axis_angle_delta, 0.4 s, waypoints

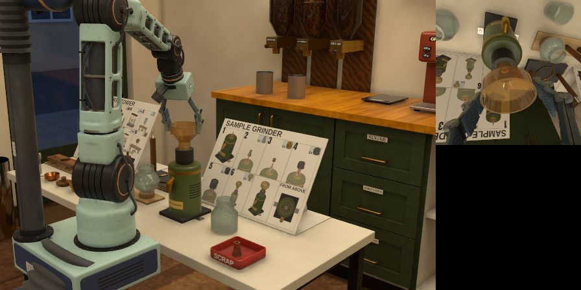R 471 218 289, 41 21 -89, -44 90 1, 88. Base. Camera -605 -959 656, 70 67 -26, 69 -72 0

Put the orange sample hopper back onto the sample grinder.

position: 0.1 0.0 0.0; rotation: 0.64 -0.77 -0.01 0.3; gripper: 11.6
base: 0.0 0.0 0.0
